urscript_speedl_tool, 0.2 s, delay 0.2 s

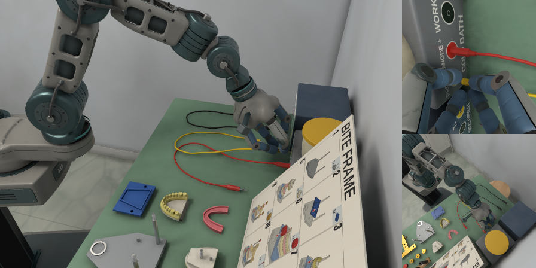R 172 547 647, 51 86 -8, -39 31 87, 20, tips 0 -26 158, 13 0 158, 0 12 158, -18 0 157. Base. Camera 607, -1 62 78, 100 2 0

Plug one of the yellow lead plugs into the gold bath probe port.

speedl(in_tool([0.000, 0.000, 0.000, 0.00, 0.00, 0.00]), a=5)
rq_move(229)
set_thumb([0.000, 0.000, 0.000])
set_index([0.020, 0.000, 0.010])
set_middle([0.000, 0.026, 0.010])
set_ring([0.000, 0.000, 0.000])
set_base([0.000, 0.000, 0.00])
